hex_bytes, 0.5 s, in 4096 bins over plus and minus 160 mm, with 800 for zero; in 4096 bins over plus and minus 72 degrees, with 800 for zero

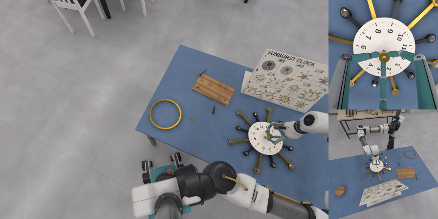R 603 864 166, 0 100 0, 63 0 78, 23, tips 0 -16 199, 17 11 199, -16 9 199. Base. Camera 1755, -1 93 36, 100 1 0

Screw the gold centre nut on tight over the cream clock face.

7FB7FE8C37F97F57B9F378008008008067F1800807810800800800800
